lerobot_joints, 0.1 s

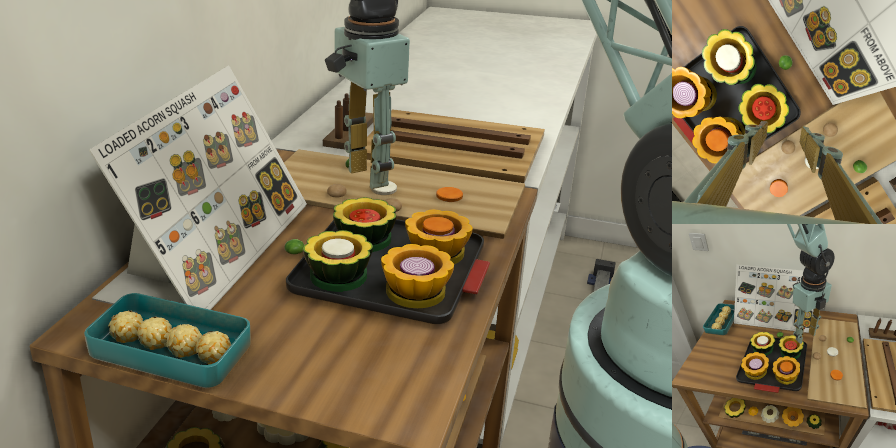R joints 70 42 109 1 30 -95, 280 -683 120, 1 2 -100, 40 -92 -1, 65. Torso joints 228. Base. Camera 424 618 713, -6 -88 -48, -100 7 0
{"j1.pos": 70.2, "j2.pos": 42.0, "j3.pos": 109.4, "j4.pos": 1.3, "j5.pos": 29.5, "j6.pos": -94.8, "grip.pos": 37, "t1.pos": 228.4, "forward.pos": 0.0, "left.pos": 0.0, "turn_left.pos": 0.0}

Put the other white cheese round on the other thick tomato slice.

{"j1.pos": 72.7, "j2.pos": 44.6, "j3.pos": 103.9, "j4.pos": 0.0, "j5.pos": 31.4, "j6.pos": -96.0, "grip.pos": 37, "t1.pos": 228.4, "forward.pos": 0.0, "left.pos": 0.1, "turn_left.pos": 0.0}
